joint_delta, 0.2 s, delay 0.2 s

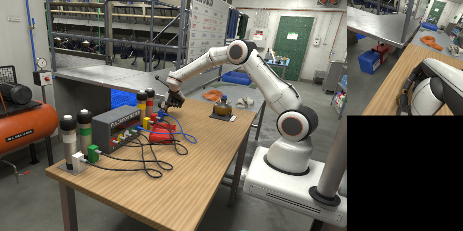R joints 17 44 78 -63 45 104, 783 -325 43, 35 0 -94, 0 -100 0, 3, tips 25 47 154, 26 81 156, 9 62 101, -14 57 90, -30 56 82. Torso joints 503. Base. Camera 132 935 531, 40 -85 -35, -89 -45 8

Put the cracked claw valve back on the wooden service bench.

R500487497512511477497t500507497i501493497m500500493r500501494l501502495 B500500500
